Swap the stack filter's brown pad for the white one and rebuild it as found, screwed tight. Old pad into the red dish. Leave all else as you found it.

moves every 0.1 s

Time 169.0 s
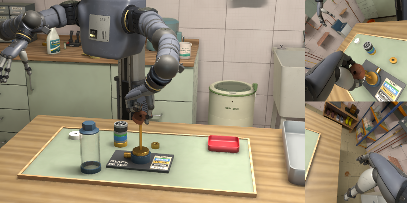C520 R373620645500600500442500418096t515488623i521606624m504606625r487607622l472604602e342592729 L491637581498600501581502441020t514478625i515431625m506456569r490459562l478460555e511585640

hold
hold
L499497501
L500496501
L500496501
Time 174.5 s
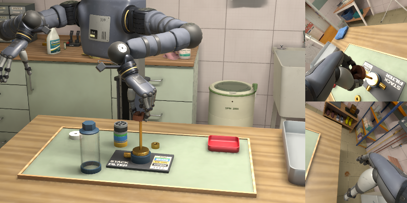C520 R373620645500600500442500419096t515488623i521606624m504606625r487607622l472604602e342592729 L491635581502600499422502562020t514479625i515431625m506456568r490458561l478460555e534582648

L500498501500481500500
L500498500500481500500
L500498500500481500500
L500497501500481500500
L500497500500481500500
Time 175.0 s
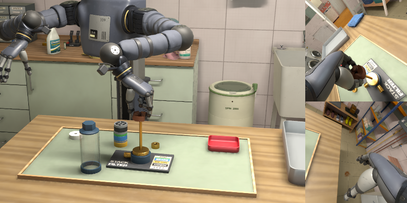C520 R373620645500600500442500419096t515488623i521606624m504606625r487607622l472604602e342592729 L491635581502600499405502531020t515479625i515431625m506456568r490458561l478460555e526583644

L500498500500481500500
L500498501500481500500
L500498500500481499500e484498495
L500498500500480499500e482493494
L500497500500480500500e483489494
